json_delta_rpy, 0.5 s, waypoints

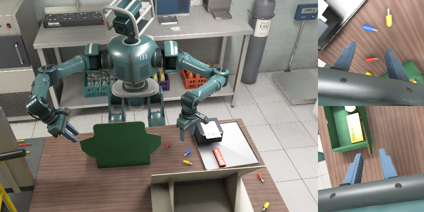R 594 -239 236, -2 52 -85, 100 2 -1, 32. L 514 253 130, 2 -1 -100, 65 -76 2, 55. Base. Camera 1486 67 1132, -77 4 -64, 6 100 0

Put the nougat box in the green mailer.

{"left": {"position": {"x": 45.3, "y": 153.9, "z": -19.6}, "rotation": {"roll": 0.5, "pitch": 1.1, "yaw": -33.7}}, "base": {"forward": -0.2, "left": 0.0, "turn_left": 0.0}}
